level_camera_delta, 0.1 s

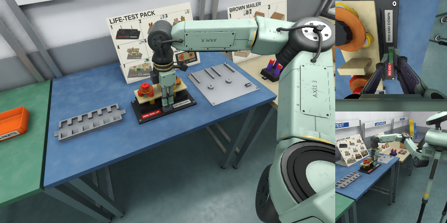R -29 451 472, 0 100 0, 38 0 -92, 11. Base. Camera 517, -4 74 67, 100 5 0

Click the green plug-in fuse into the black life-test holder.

R500507500500500500489 B500500500
